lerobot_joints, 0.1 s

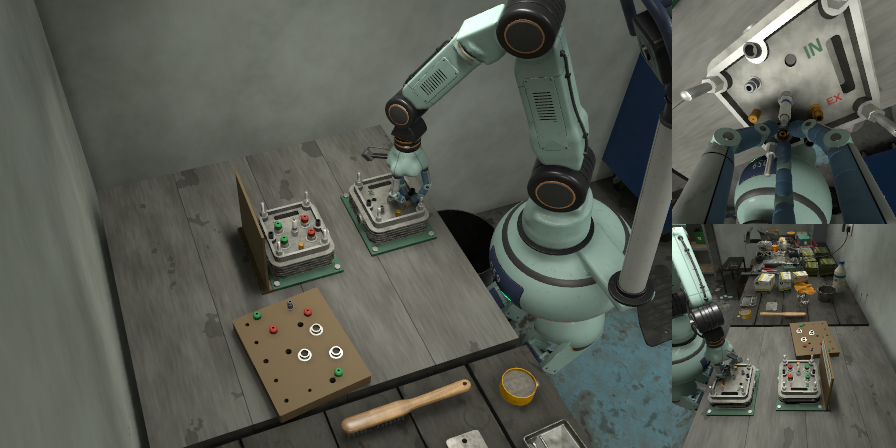R joints 43 7 134 14 38 95, 212 -203 91, -4 9 -100, -87 -50 -1, 16, tips 0 -16 147, 13 8 146, -14 8 146. Torso joints 238. Base. Camera 791 885 1287, -24 -64 -73, -94 34 1
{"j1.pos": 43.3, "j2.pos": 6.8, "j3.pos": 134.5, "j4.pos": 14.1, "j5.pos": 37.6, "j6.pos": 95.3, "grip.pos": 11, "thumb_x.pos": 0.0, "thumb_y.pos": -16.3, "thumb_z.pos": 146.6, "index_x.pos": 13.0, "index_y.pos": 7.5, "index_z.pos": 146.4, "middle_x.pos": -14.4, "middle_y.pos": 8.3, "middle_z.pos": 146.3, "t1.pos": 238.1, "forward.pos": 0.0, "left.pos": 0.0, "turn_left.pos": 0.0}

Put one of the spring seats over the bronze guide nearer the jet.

{"j1.pos": 43.1, "j2.pos": 7.8, "j3.pos": 134.8, "j4.pos": 14.6, "j5.pos": 36.3, "j6.pos": 94.9, "grip.pos": 1, "thumb_x.pos": 0.0, "thumb_y.pos": -11.1, "thumb_z.pos": 144.3, "index_x.pos": 6.8, "index_y.pos": 3.6, "index_z.pos": 143.4, "middle_x.pos": -8.0, "middle_y.pos": 4.6, "middle_z.pos": 143.3, "t1.pos": 238.1, "forward.pos": 0.0, "left.pos": 0.1, "turn_left.pos": 0.0}
